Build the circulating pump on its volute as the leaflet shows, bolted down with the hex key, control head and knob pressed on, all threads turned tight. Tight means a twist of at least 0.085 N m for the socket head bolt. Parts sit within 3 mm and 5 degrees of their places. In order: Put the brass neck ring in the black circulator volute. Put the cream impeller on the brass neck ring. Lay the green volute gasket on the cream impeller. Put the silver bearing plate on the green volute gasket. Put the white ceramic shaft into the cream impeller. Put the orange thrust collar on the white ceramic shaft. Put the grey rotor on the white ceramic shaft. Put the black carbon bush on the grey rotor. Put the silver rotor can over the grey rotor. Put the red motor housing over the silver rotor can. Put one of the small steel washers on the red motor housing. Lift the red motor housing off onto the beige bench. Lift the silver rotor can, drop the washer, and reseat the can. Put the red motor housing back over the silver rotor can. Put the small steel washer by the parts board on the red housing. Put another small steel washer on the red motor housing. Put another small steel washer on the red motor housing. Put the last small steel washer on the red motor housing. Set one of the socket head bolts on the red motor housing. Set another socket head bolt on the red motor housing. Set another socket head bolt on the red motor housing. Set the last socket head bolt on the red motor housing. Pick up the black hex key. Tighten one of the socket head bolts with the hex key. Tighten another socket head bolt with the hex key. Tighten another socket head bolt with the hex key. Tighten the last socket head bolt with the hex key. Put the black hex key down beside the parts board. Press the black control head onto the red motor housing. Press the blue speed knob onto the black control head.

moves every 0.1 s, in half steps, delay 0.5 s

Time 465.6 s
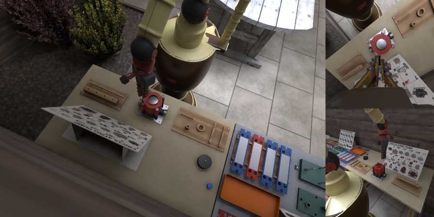C565 R496680353500600499556500417003e535539419

R497504499500624500500
R497504499499626498500
R496504500499626498500
R496504500499624498500
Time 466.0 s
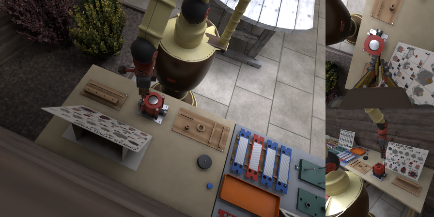C565 R496680352499600500489500401003e535539418

R496504502499624498500
R495504503497624499500
R496504505497624499500
R497504506497624499500
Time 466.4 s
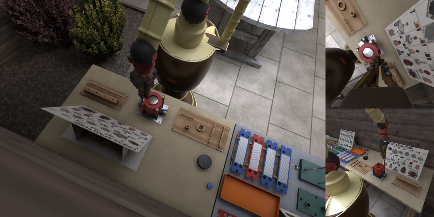C565 R495680351499600501416500446003e534539417

R497504506497626499500
R499504507499626498500
R499504507500624500500
R502504508500624500500
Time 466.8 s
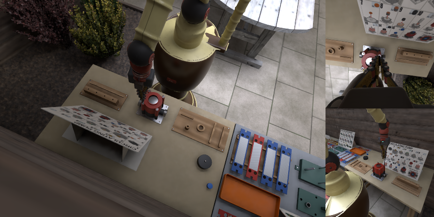C565 R494680351500600502405500531003e533540416

R502504508498624501500
R502504508497626499500
R504504507497626499500
R506502506500624500500
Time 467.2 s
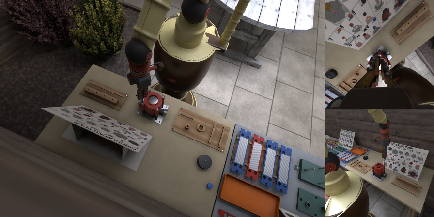C565 R493680352501600501464499593003e533540417

R507498505500622500500
R507496505498620501500
R506496503497606499500
R504496503499584498500
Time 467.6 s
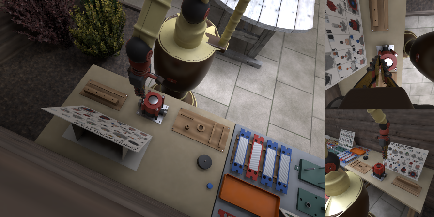C565 R494680353501600500550500587003e533539418

R503496501499548498500
hold
hold
R501496502499500498500
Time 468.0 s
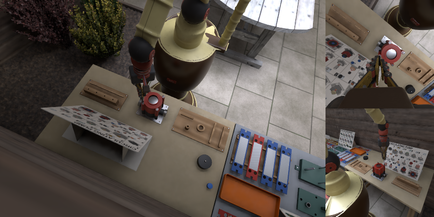C565 R495681354500600499598501518003e534539419

hold
hold
R501490502500496500500
R499486503500486500500
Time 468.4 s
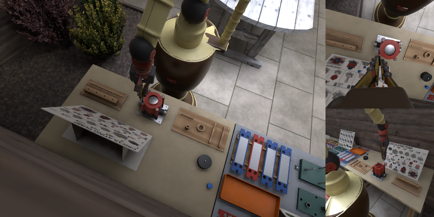C565 R495681353500600499599500488003e535539419

R498488501500462500500
R496494502499436498500
R495498503500408500500
R495498503500390500500
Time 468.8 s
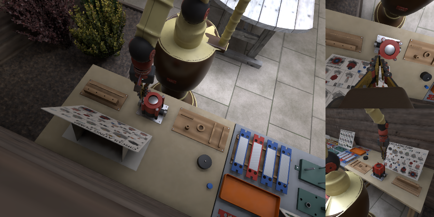C565 R495681353500600499599500488004e535539419

R496498500500380500500
R496498497500378500500
R496498497500378500500
R496496497500378500500
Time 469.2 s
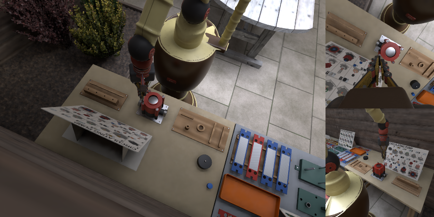C565 R495679353501600499598499522003e535539420

R498496496500378500500
R501496497500378500500
R503498496500378500500
R504498498500378500500
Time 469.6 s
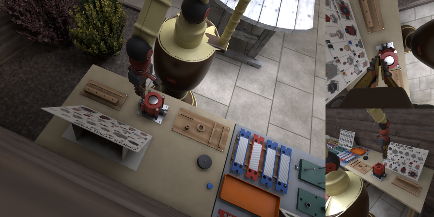C565 R494680353501600500547499588003e534539419

R504498498500378500500
R504496500500378500500
R504496500500378500500
R505498502500378500500
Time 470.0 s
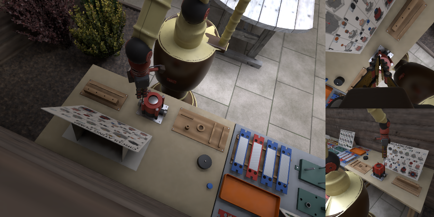C565 R493679352501600501462499592003e533539418

R505498502500378500500
R505498504500378500500
R505496504500378500500
R506496506500378500500
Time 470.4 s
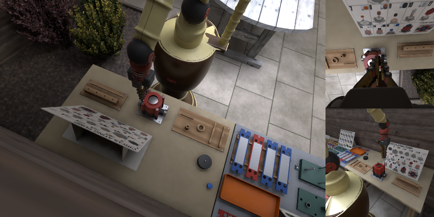C565 R494679351500600502404500529003e534540417

R504496507500378500500
R502498508500378500500
R499498507500378500500
R499498507500380500500
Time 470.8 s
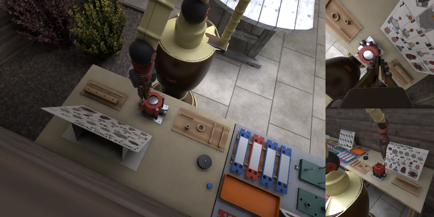C565 R495680351499600501416500445003e534539417

R499496507500396500500
R499498507500418500500
R500502504500452500500
R499508503
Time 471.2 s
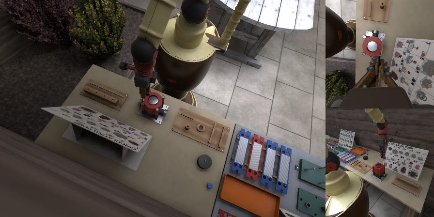C565 R496680352499600500489500401003e535539419

R499506503500496500500
hold
hold
hold
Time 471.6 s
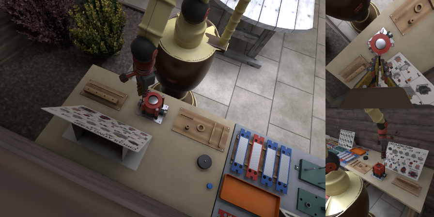C565 R496680353499600500554500416003e535539419

R500500500498532501500
R502498499498566501500
R501498497498596501500
R500498496499612498500
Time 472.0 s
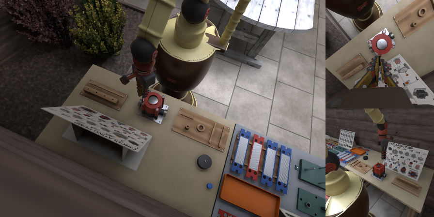C565 R496681353499600500558501418003e535539419

R497498495499620498500
R498498496498624501500
R496498497498624501500
R496498497498624501500
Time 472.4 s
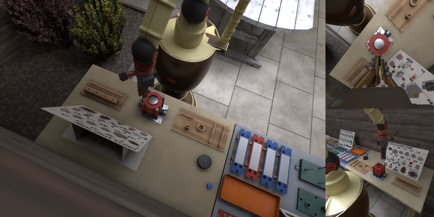C565 R496681353499600500530501405003e535539418

R495498498498624501500
R493498499498622501500
R494498501498622501500
R493498504498622501500
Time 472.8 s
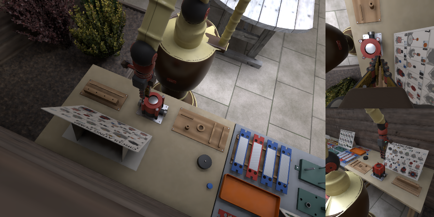C565 R496681351499600502447501415003e534540417

R493498504498624501500
R494498506498624501500
R497498506498624501500
R497498506499622503500
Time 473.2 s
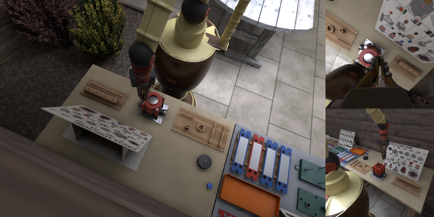C565 R495681351500600502401501488003e533540416

R497498508499622503500
R497498508500622500500
R499498507500624500500
R502498508500624500500
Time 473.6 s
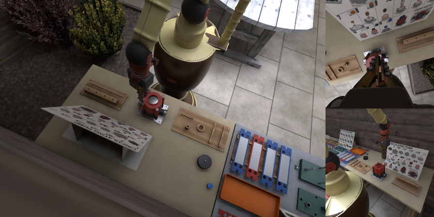C565 R494681351502600502428500570003e533540416

R504498507499622503500
R504498507499622503500
R506498506500624500500
R505498504499620498500
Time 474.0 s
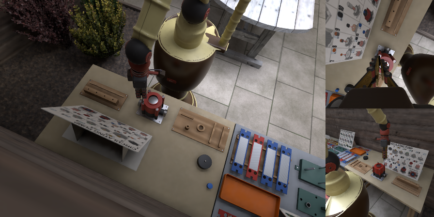C565 R493681352502600500508499600003e533540417

R504498503500604500500
R504498503500584500500
R503498501500548500500
R501498502500518500500
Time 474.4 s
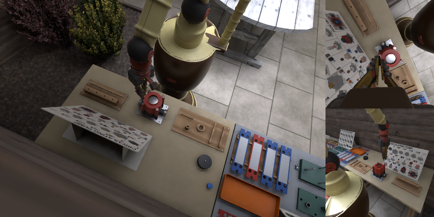C565 R494681353500600499583500556003e534539418

hold
hold
R499492503497494499500
R499486503499484498500
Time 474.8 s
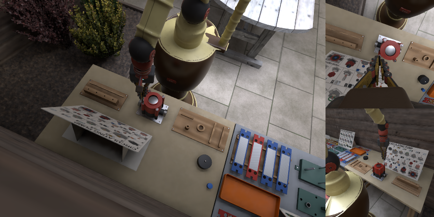C565 R495681353500600499600500491003e534539419

R499486503500460500500
R496492502500434500500
R496498502500408500500
R496498500500390500500
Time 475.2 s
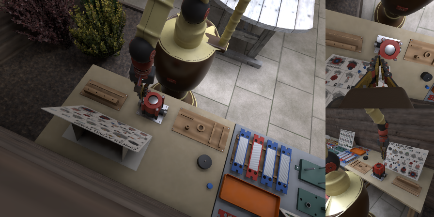C565 R495681353500600500599500488003e534539419

R496498500500380500500
R496496500500378500500
R497496499500378500500
R496498497500380500500
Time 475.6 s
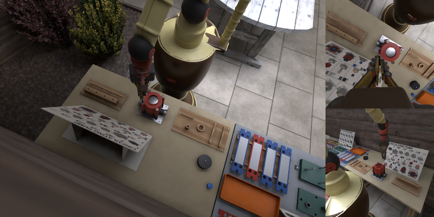C565 R495680353501600499597500523003e535539420

R498498496500378500500
R500496496500378500500
R503496496500378500500
R504498498500378500500
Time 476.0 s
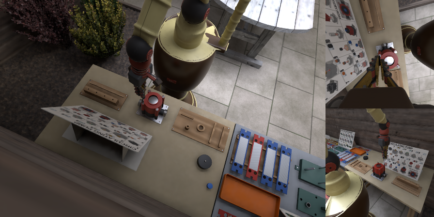C565 R494680353501600500546499589003e534539419

R504498498500378500500
R504498498500378500500
R504496500500378500500
R505496502500378500500
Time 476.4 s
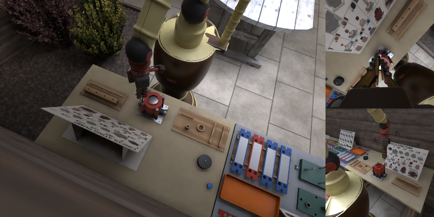C565 R493680352501600501461500592003e533539418

R506496503500378500500
R505498504500378500500
R505498504500378500500
R505498504500378500500
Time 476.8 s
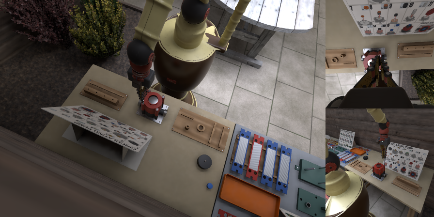C565 R494680351500600501404500529003e534540417

R504496507500378500500
R502496508500380500500
R500496509500380500500
R500498509500380500500
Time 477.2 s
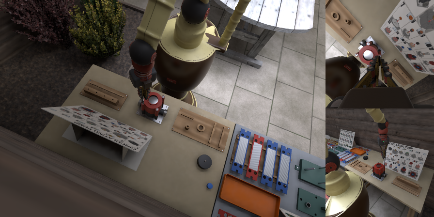C565 R495680351499600501417500445003e534539417

R499498507500396500500
R498498505500418500500
R499502503500452500500
R499508503
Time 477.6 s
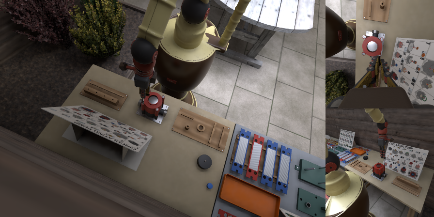C565 R496680352499600500489500401003e535539419

hold
hold
hold
hold
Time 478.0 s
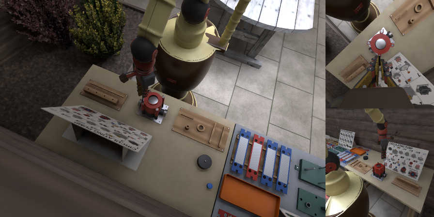C565 R496680353499600500554500416003e535539419

R500498500498530501500
R502498499498564501500
R501498497498594501500
R500498496499612498500
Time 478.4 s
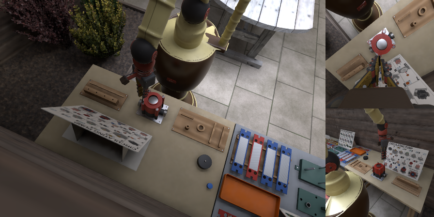C565 R496681353499600500557501418003e535539418

R498498496499622498500
R498498496498624501500
R496498497498622501500
R496498497498622501500
